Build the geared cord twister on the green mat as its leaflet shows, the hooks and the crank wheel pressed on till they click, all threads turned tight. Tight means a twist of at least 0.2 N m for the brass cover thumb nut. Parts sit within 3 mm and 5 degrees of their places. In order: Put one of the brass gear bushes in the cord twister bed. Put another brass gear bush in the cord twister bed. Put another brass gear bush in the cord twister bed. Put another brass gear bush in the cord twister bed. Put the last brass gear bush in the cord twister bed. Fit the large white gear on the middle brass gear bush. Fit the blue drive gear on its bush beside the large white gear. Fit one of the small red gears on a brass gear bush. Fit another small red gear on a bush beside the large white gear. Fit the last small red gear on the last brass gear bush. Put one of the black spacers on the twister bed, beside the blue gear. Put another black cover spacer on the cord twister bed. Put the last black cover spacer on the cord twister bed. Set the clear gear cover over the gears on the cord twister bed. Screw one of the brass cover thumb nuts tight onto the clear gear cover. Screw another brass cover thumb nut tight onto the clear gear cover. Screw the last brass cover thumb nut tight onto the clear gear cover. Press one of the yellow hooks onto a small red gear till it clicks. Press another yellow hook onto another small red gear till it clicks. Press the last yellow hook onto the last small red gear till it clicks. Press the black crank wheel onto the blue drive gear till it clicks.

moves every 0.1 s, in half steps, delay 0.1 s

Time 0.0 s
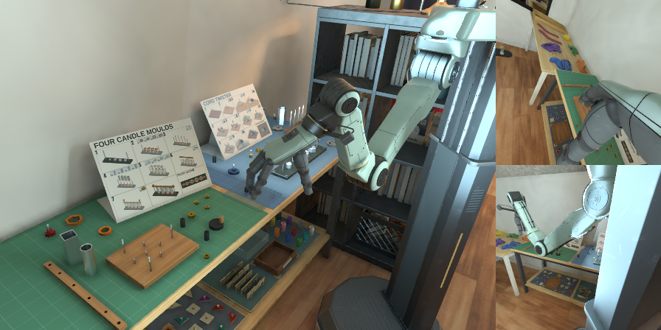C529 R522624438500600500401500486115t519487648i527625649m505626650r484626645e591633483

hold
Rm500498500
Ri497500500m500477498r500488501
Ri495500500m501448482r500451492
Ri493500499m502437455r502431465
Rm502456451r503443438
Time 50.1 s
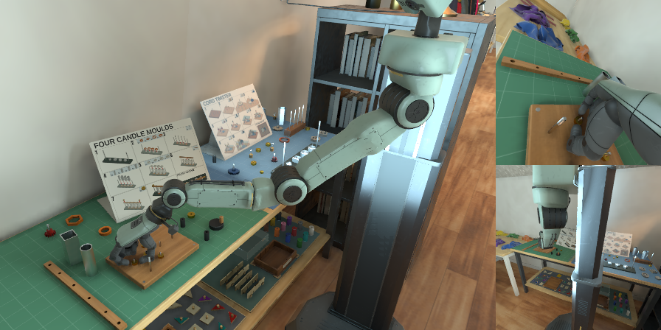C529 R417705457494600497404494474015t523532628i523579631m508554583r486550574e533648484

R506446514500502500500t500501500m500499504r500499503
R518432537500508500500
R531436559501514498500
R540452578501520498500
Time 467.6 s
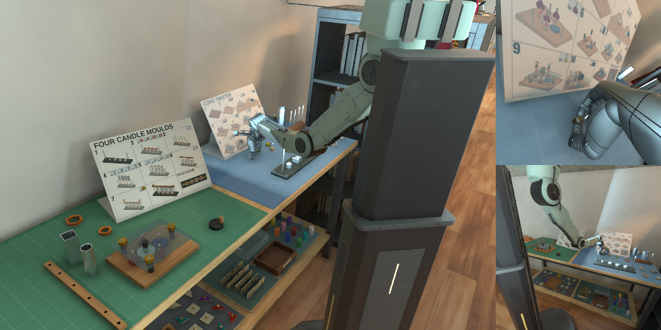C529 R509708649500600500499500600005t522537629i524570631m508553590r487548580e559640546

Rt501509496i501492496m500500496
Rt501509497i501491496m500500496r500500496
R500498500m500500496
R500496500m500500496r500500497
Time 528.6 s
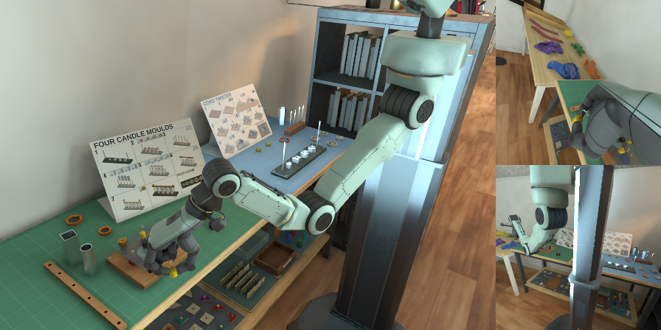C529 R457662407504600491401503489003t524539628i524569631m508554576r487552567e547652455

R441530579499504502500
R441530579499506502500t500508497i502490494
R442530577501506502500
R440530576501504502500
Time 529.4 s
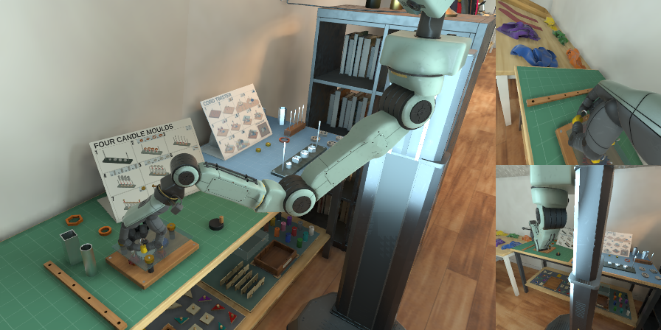C529 R430676442502600491400501496003t523539628i524569630m508554576r487552567e537650473

R446534570501506502500
R455538560
R470538537
R487536517499502502500
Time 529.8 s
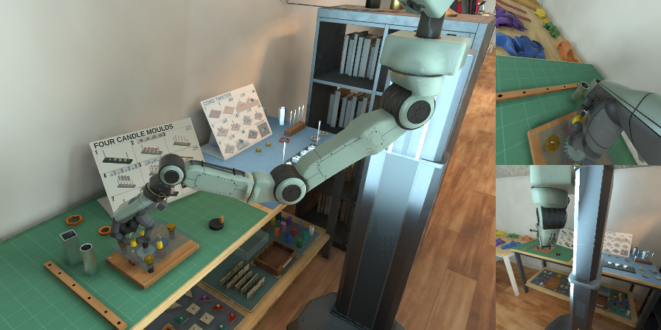C529 R419685457501600491400501499003t523539628i524569630m508554576r487552567e532645481

R497520503
R500506500
hold
hold
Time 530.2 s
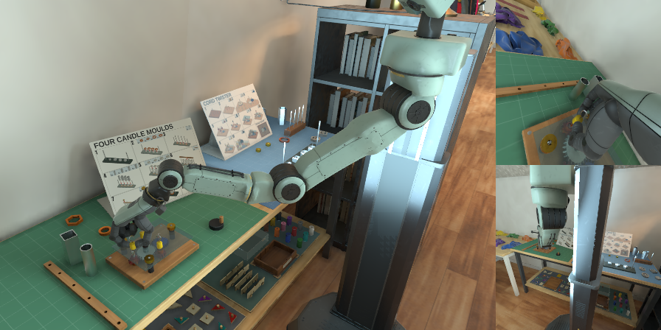C529 R418688458501600491400501499003t523539628i524569630m508554576r487552567e531645482

R498502499501500504500
R498506499500500506500
R501510498
R500510500
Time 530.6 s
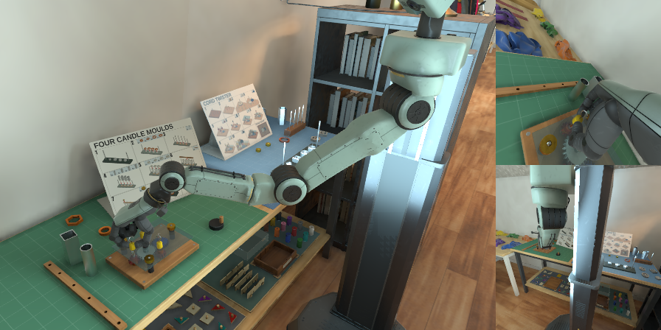C529 R417689458498600491400498499003t523539628i524569630m508554576r487552567e532646482

R500508500
R500508500
R500506500
R500506500
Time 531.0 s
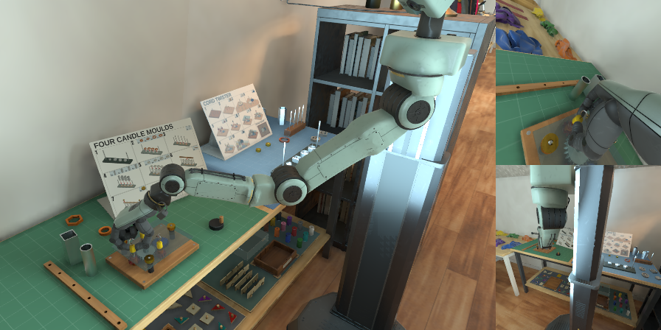C529 R417691458498600491400498499003t523539628i524569630m508554576r487552567e533647482

R500506500
R500506500
hold
hold
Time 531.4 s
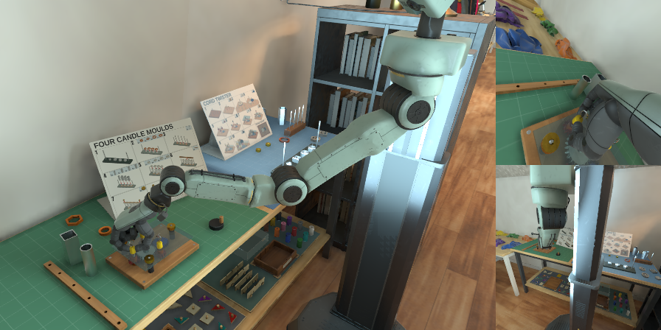C529 R417693458498600491400498499003t523539628i524569630m508554576r487552567e533647482

hold
Rt501514494i503485491m500500501r500499501
R500502500t502520491i504480487
R500508500t502521490i504479486
R500512500t503521490m500500499
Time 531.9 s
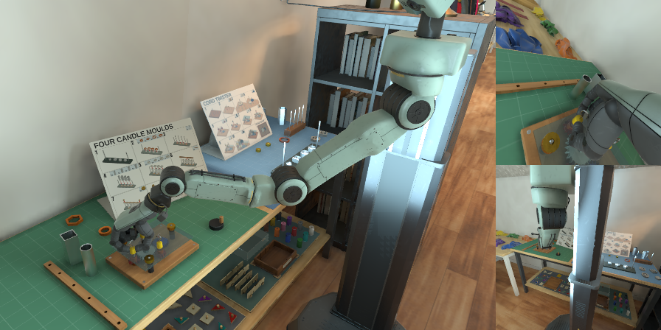C529 R417693458498600491400498499002t522539628i526569630m508554577r487551568e533647482

R502514501t504521490i504478486
R502516501
R502520501
R500522500
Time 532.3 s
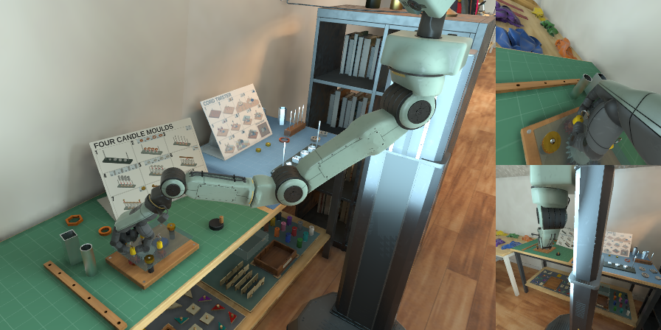C529 R417694458497600491400497499003t521539628i524569630m508554576r487551568e533647482

hold
R502522499
hold
hold
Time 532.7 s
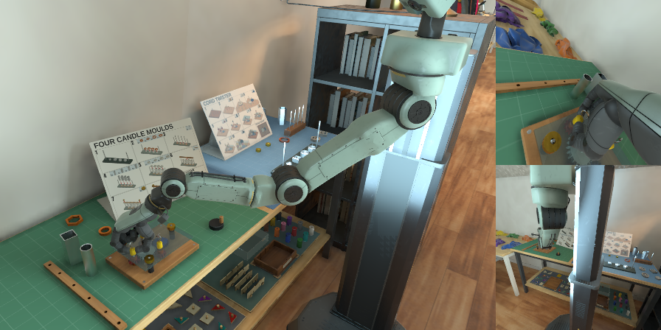C529 R417694458497600491400497499003t521539628i524569630m508554576r487551568e533647482

R502504501
R502488501
R500486500
hold
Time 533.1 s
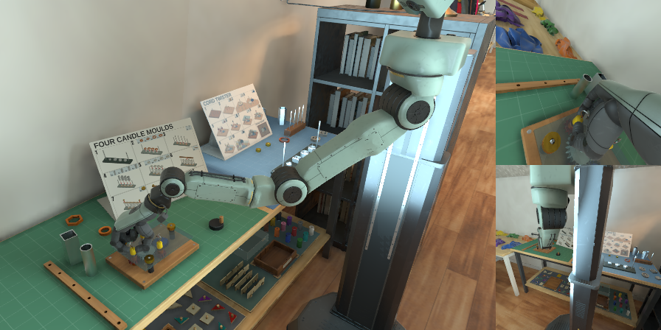C529 R417694458498600491400498499002t521539628i524569631m508554576r487551568e533647482

hold
Ri505479486
R500498500t502510496i502489494
R500502500t500499500i500499500
Ri500501500
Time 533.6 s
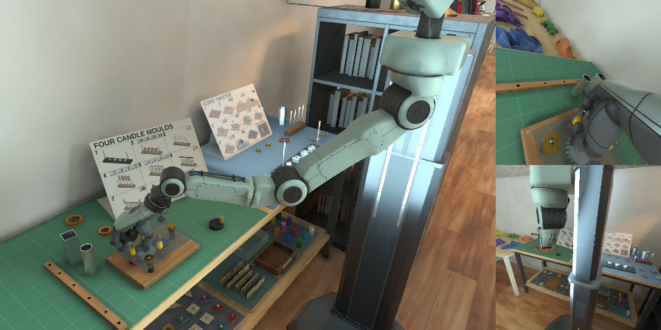C529 R417693458498600491400498499003t521539629i524569631m508554576r487551568e533647482

R502500501
R502482501t500500499i500501499
R502460501t500499499i500501499
R507434506500504500500t500495499i499505499m500500501r500499501
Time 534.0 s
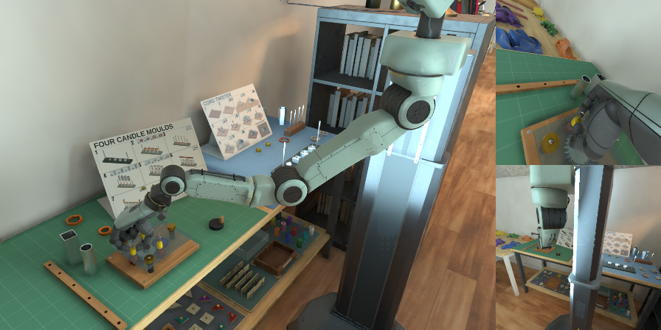C529 R417691458498600491400498499005t521537628i524571631m508554576r487551568e533647482

R519424514500510500500t501492502i499510500m500499506r500498506
R535440529500522500500t501494501i499509500m500499507r500499506
R550464544501532498500t501498500m500500507r500499507
R556478550501534498500t501501499m499500507r500499506
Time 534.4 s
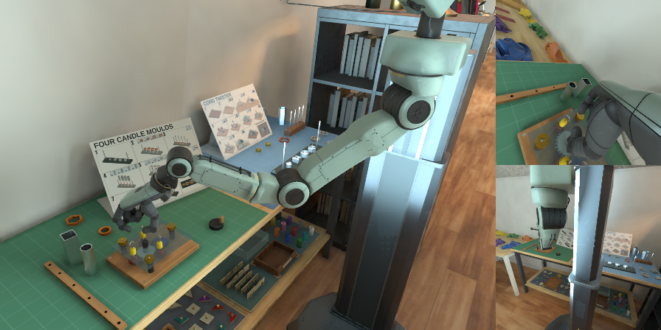C529 R423677463496599491401497512017t522530629i523580631m508553582r487550574e535649482

R553482547501530498500m499500506r500499505
R533492529501518496500
Rm500500502
hold
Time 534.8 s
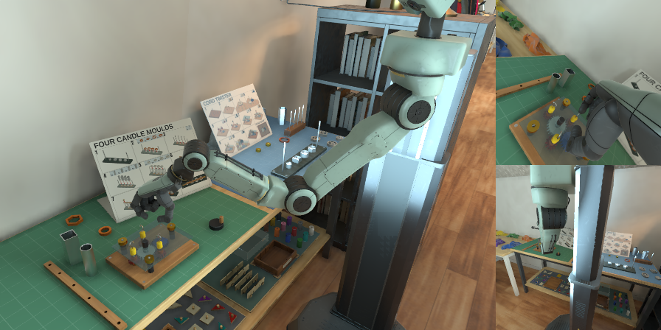C529 R432673471494599492404497529016t522531628i523581631m507553589r487548579e541656483

hold
hold
R502498501
hold
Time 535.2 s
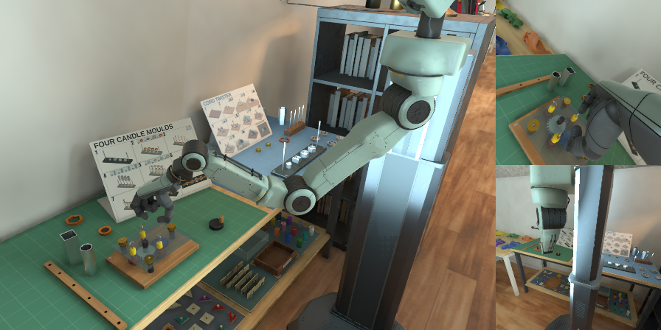C529 R432674470495600492404498529016t522531628i523581631m508553589r487548579e540656483

hold
R499500502
hold
hold
hold
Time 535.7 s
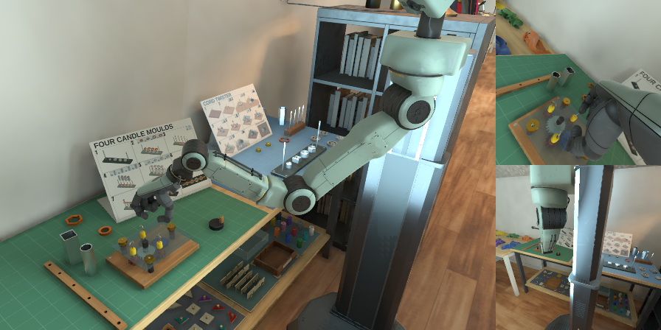C529 R432673471496600492404498529016t522531628i523581631m508553589r487548579e540656483

Rt500500502i500501502m500500501
Rt500494510i499510512m500501511
Rt501477519i501526519m498517541
Rt501464517i506536514m499543555
Rt498466508i505527505m501568542
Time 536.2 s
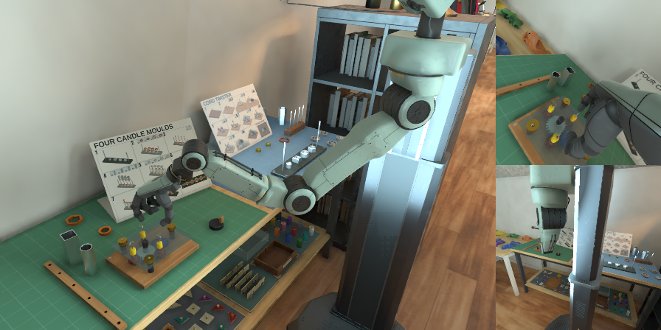C529 R431673471496600492404498529046t523516645i523603649m506560621r487548579e540656483

Rt497480500i506511500m502548517
Rt497491498i504505499m502529502
Rm501511499
Ri501503499
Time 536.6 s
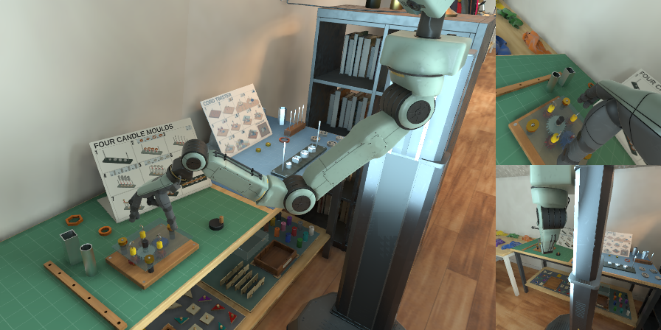C529 R431673471496600492404498529115t520488648i530624650m508622650r487548579e540656483

hold
R505500504500502500500t500507501i500498500m500497500
R520504516500506500500t500511501i500496500m500493500
R537510532502512501500t500512501i500494500m500490501
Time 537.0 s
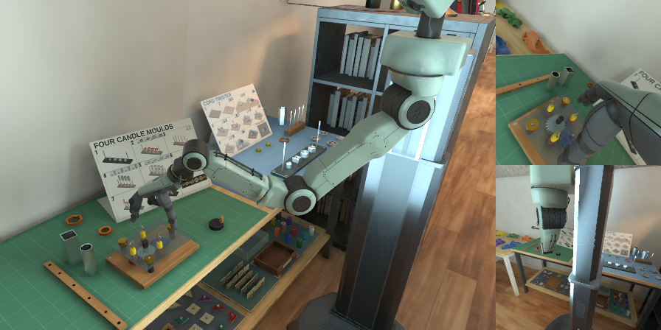C529 R432674471495600492405498530111t520491648i530620651m508623649r487548579e541656483

R553516547502516499500t499511500i500494498m500489500
R566520559503520497500t499510500i500495498m500489500
R573522563503522497500t500510500i501494499m500490500
R575522566504522495500t500506500i501492500m500490500
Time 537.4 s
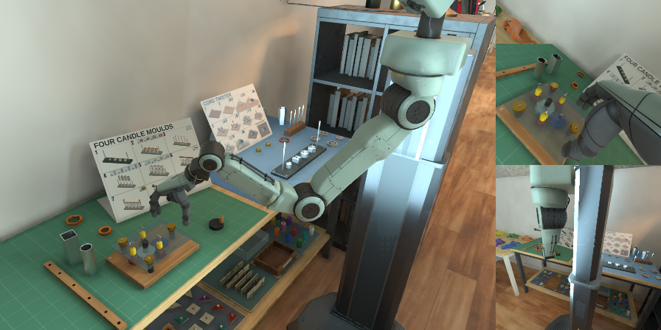C529 R445677483495600494410498543085t519506649i530612650m508609650r487548579e549664486

R574522568504524495500t500505500i500490500m500495500
R574522568506524495500t500504500i500495500m500495500
R574522568504524495500i500495500m500495500
R573524565504522495500t500501500i500498500m500499500
